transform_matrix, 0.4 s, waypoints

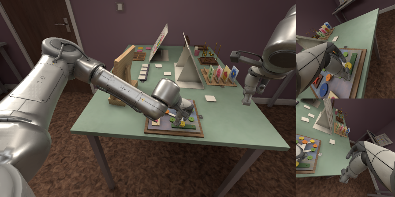R 604 -118 242, 0 0 -100, 98 -18 0, 24, tips 15 23 122, 17 79 124, 6 47 80, -11 43 71. L 604 64 54, 0 0 -100, -88 47 0, 11, tips 17 -32 122, 18 -70 123, 7 -47 80, -11 -44 71. Base. Head 23 37. Camera 136 34 527, 73 31 -61, 39 -92 0
right matrix: 0.179 0.984 0.001 0.604 0.984 -0.179 -0.004 -0.118 -0.004 0.001 -1.000 0.242; gripper: 0.024; thumb: 0.015 0.023 0.122; index: 0.017 0.079 0.124; middle: 0.006 0.047 0.080; ring: -0.011 0.043 0.071
left matrix: -0.468 -0.884 0.004 0.604 -0.884 0.468 0.004 0.064 -0.005 -0.001 -1.000 0.054; gripper: 0.011; thumb: 0.017 -0.032 0.122; index: 0.018 -0.070 0.123; middle: 0.007 -0.047 0.080; ring: -0.011 -0.044 0.071
base: 0.000 0.000 0.000
head: 0.397 0.649

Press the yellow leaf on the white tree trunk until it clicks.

right matrix: 0.180 0.984 0.010 0.604 0.984 -0.180 0.008 -0.118 0.010 0.008 -1.000 0.242; index: 0.017 0.078 0.124; middle: 0.006 0.047 0.079; ring: -0.011 0.043 0.070
left matrix: -0.467 -0.884 0.003 0.603 -0.884 0.467 0.004 0.064 -0.005 -0.001 -1.000 0.053; gripper: 0.003; thumb: 0.017 -0.038 0.122; index: 0.018 -0.064 0.123; middle: 0.007 -0.047 0.079
head: 0.396 0.650
